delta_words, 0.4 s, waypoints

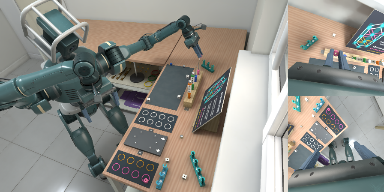R -225 538 503, 0 100 0, -81 0 -59, 110. L 239 684 1015, 42 86 -30, -40 -12 -91, 16. Base. Camera 1638, -9 69 72, 99 13 0

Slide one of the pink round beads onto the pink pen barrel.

R right 0 L left 4 down 7 away 3 tipaway 0 close 16 B500500500
